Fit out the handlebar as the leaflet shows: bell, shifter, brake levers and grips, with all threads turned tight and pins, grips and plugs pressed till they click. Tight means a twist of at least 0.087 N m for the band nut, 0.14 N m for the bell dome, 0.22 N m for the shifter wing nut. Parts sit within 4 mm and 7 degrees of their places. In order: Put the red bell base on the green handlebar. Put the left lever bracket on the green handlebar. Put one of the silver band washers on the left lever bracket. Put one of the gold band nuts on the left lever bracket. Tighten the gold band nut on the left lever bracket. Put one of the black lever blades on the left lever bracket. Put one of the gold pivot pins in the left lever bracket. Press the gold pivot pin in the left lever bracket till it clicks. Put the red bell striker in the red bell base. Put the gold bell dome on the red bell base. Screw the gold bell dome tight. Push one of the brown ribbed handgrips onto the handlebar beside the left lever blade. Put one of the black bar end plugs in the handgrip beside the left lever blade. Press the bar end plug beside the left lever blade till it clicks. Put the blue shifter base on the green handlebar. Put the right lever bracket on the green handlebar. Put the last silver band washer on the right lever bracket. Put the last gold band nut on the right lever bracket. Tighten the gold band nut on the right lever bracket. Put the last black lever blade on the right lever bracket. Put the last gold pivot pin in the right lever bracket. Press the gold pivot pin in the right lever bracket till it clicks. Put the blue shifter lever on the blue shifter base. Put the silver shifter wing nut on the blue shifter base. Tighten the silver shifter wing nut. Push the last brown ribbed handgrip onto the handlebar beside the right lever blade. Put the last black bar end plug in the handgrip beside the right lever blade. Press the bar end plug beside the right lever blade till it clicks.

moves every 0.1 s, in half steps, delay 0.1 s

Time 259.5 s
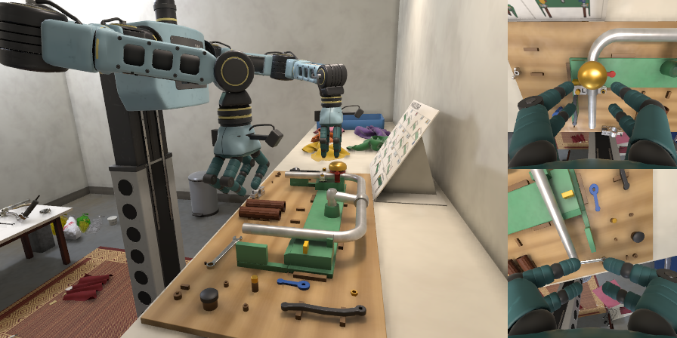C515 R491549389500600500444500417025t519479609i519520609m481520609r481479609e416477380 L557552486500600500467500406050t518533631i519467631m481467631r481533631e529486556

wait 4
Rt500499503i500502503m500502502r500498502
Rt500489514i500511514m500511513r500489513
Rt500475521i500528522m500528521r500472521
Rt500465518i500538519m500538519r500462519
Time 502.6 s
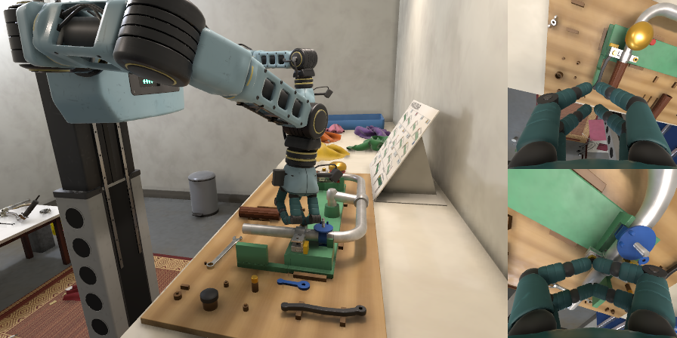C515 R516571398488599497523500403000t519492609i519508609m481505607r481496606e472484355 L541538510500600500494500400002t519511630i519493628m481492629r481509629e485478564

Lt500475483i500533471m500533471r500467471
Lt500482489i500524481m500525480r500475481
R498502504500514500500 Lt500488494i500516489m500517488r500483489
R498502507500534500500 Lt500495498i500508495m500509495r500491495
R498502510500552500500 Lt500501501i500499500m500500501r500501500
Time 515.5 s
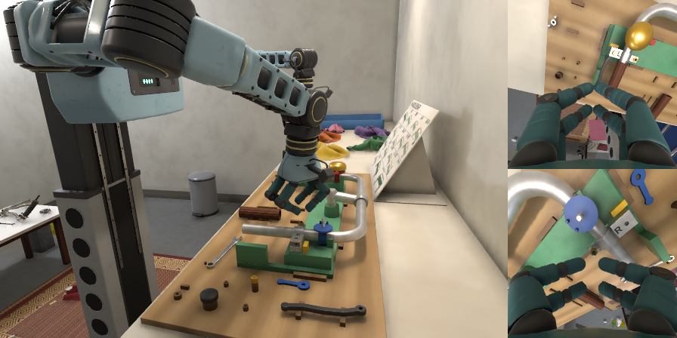C515 R519565404494599511412500453014t519485609i519515609m481515609r481485609e470481352 L541538510500600500494500400002t519511630i519493627m481492628r481510628e485478564

Lt500473482i500536471m500536471r500464471
Lt500477484i500531475m500531474r500468474
Lt500483490i500523484m500524483r500476483
Lt500489495i500515491m500516490r500484490
Lt500496498i500506497m500507496r500492496
Lt500502501i500497502m500497501r500502501
Lt500504502i500494503m500495502r500504502
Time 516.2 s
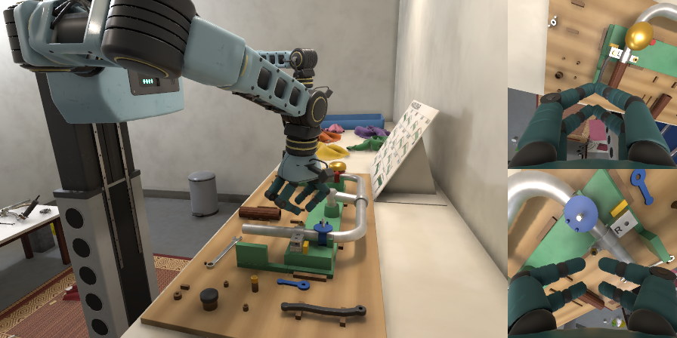C515 R519565404494599511412500453014t519485609i519515609m481515609r481485609e470481352 L541538510500600500494500400000t519508629i519497626m481495627r481507627e485478564

Li500495502
Lt500495498i500505497m500506497r500494497
Lt500482490i500524485m500524485r500476485
Lt500473482i500535471m500536471r500464471
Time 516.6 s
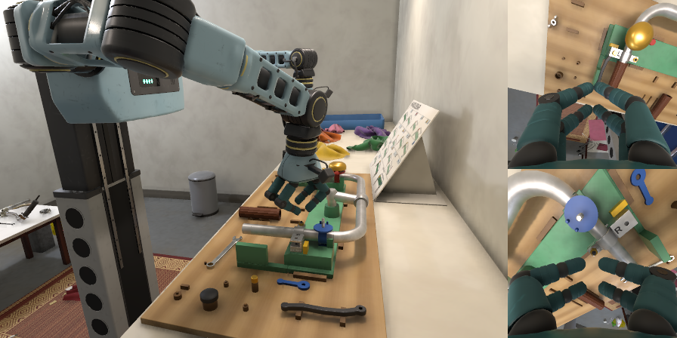C515 R519565404494599511412500453014t519485609i519515609m481515609r481485609e470481352 L541538510500600500494500400000t519508629i519495627m481494627r481507628e485478564

Lt500477485i500531475m500531475r500468475
Lt500483490i500523483m500524483r500476483
Lt500489494i500515490m500516490r500484490
Lt500496498i500506496m500507496r500493496
Lt500502501i500497501m500498501r500502501
Lt500504502i500495502m500495502r500504502
Lr500504502
Lt500496498i500505498m500504497r500495497
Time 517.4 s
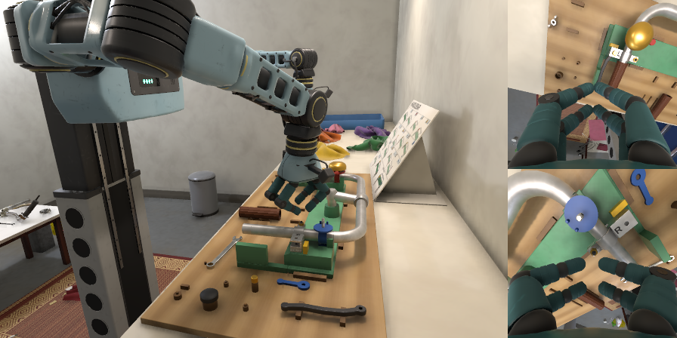C515 R519565404494599511412500453014t519485609i519515609m481515609r481485609e470481352 L541538510500600500494500400000t519510630i519494627m481493628r481509628e485478564

Lt500482490i500523485m500523485r500477485
Lt500473482i500535471m500535471r500464471
Lt500477485i500531475m500530475r500469475
Lt500484491i500523484m500523484r500477484
Lt500490495i500515491m500515491r500485491
Lt500496498i500506497m500506497r500493497
Lt500502502i500497502m500497502r500503502
Lt500504502i500494503m500494503r500505503
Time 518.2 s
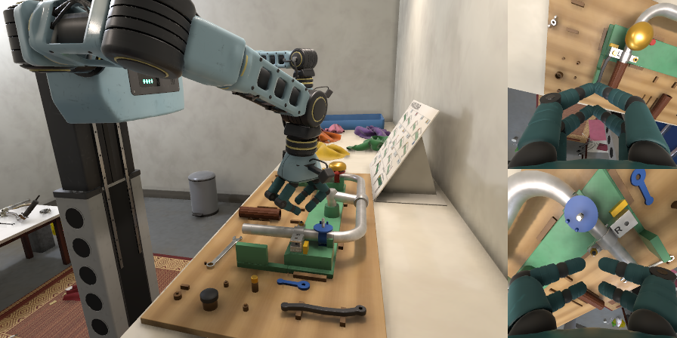C515 R519565404494599511412500453014t519485609i519515609m481515609r481485609e470481352 L541538510500600500494500400000t519508628i519497626m481496626r481507627e485478564

Li500495502r500504502
Lt500497498i500504498m500504498r500496498
Lt500483491i500523486m500523486r500477486
Lt500473483i500535472m500536472r500464472
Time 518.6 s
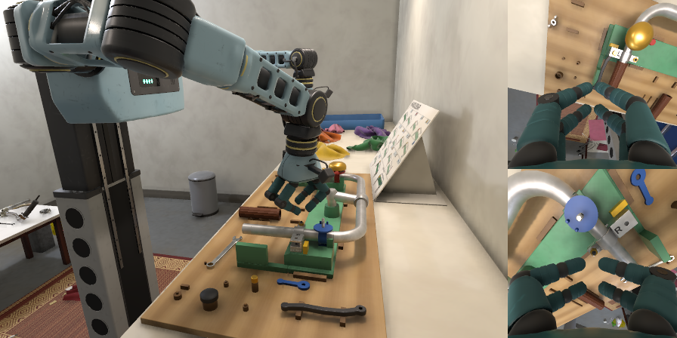C515 R519565404494599511412500453014t519485609i519515609m481515609r481485609e470481352 L541538510500600500494500400001t519510630i519493628m481492628r481510629e485478564

Lt500477485m500532474r500468474
Lt500483489i500524482m500524482r500475482
Lt500489494i500516490m500516490r500483490
Lt500495498i500507496m500508496r500492496
Lt500501501i500498501m500498501r500501501
Lt500504502i500494502m500495502r500505502
Li500495502
Lt500498499i500502498m500502498r500497498
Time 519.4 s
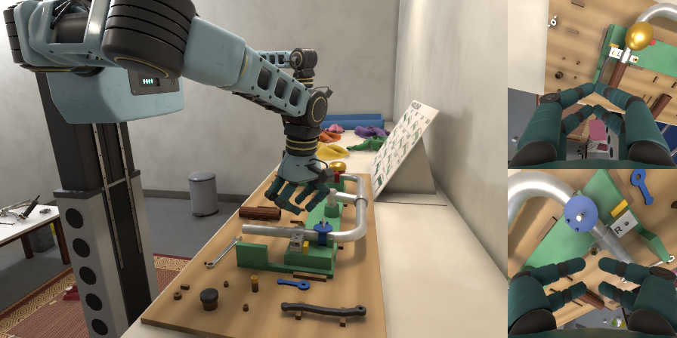C515 R519565404494599511412500453014t519485609i519515609m481515609r481485609e470481352 L541538510500600500494500400000t519509629i519495627m481493628r481508628e485478564

Lt500484492i500521487m500521487r500478487
Lt500474483i500534473m500534473r500465473
hold
Lt500484490i500523483m500524483r500476483
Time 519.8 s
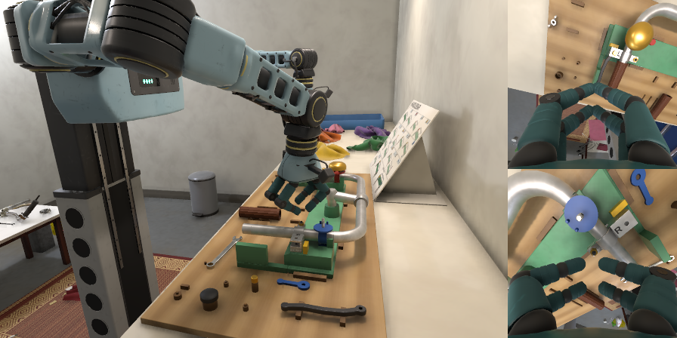C515 R519565404494599511412500453014t519485609i519515609m481515609r481485609e470481352 L541538510500600500494500400000t519508628i519498625m481496626r481506627e485478564

Lt500490494i500515490m500516490r500484490
Lt500496498i500506497m500507496r500493496
Lt500502501i500497502m500498501r500502501
Lt500504502i500494503m500494503r500505502
hold
R499500501t500498500i500502500m500502500r500498500 Lt500497499i500503499m500504499r500496499
R499496490499494499500 Lt500483492i500522487m500523487r500477487
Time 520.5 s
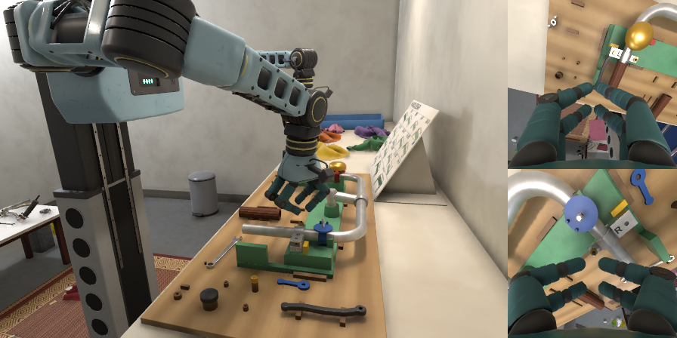C515 R519565404494599511412500453014t519485609i519515609m481515609r481485609e470481352 L541538510500600500494500400002t519511630i519493628m481491629r481510629e485478564

R500492470497486497500 Lt500473483i500535473m500536472r500464473
R503486435496472496500 Li500532473m500533472r500467473
R503480400496458493500e460480450 Lt500482489i500524481m500525481r500474481
R504482371495446491500 Lt500488494i500516489m500517489r500482489
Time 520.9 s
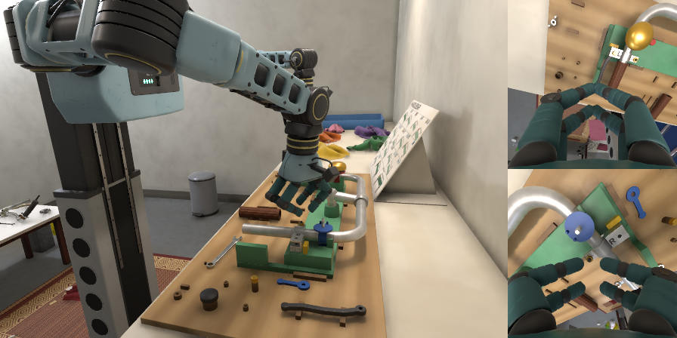C515 R519563397495599509417501445018t519483610i519516609m481517610r481483609e469480349 L541538510500600500494500400000t519507628i519498626m481496627r481506627e485478564

R505488354495440491500 Lt500495498i500508496m500509495r500491495
R504504350492438491500 Lt500501501i500499501m500499500r500501500
R504526353490438492500 Lt500504502i500494502m500495502r500505502
R503550364492442494500 Li500495502
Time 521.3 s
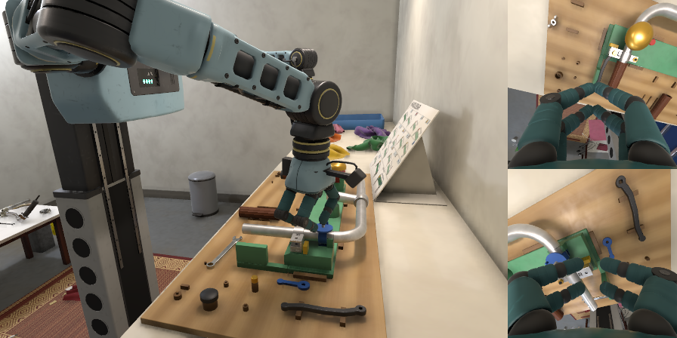C515 R521562374498600505438503421018t519483609i519517609m481517610r481483609e461478341 L541538510500600500494500400000t519509629i519496627m481494627r481508628e485478564

R503572378493446495500 Lt500500499i500500499m500500499r500499500
R502572401493458495500 Lt500486492i500520488m500520488r500480488
R500562426493468495500 Lt500475484i500534474m500534474r500466474
R501542456494480497500 Lt500477484i500531473m500532473r500468473
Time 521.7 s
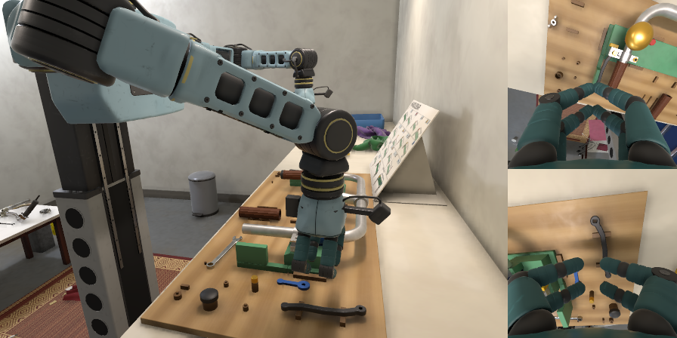C515 R522572355499600502462501407018t519483609i519517609m481517610r481483609e456482338 L541538510500600500494500400000t519507628i519497626m481496626r481506627e485478564

R500522479 Lt500483490i500523482m500524482r500475482
Lt500489494i500515490m500516489r500483489
Lt500495498i500507496m500508495r500492495
Lt500502501i500498501m500498500r500501500
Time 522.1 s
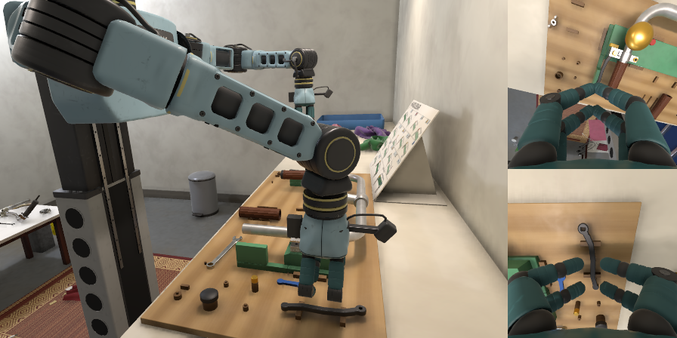C515 R522576351500600500469500405018t519483609i519517609m481517610r481483609e456485338 L541538510500600500494500400000t519508628i519497625m481496626r481507627e485478564

Lt500504502i500494503m500494503r500505502
hold
Lt500499500i500499500m500501500r500499500
Lt500486493i500519488m500520488r500480489
Lt500475484i500533474m500534473r500466474
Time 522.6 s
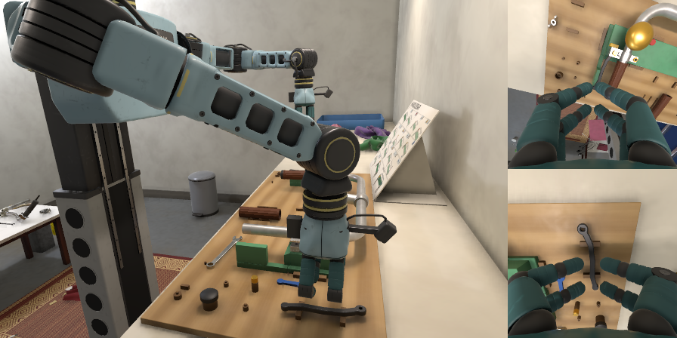C515 R522576351500600500469500405018t519483609i519517609m481517610r481483609e456485338 L541538510500600500494500400002t519511630i519493628m481491628r481510628e485478564

Lt500477484i500532473m500532473r500468473
Lt500483490i500523483m500524482r500475482
Lt500489494i500515490m500516489r500483489
Lt500496498i500507496m500508496r500492496
Lt500502501i500498501m500499501r500501501
Lt500504503i500494504m500495503r500506503
Li500495503
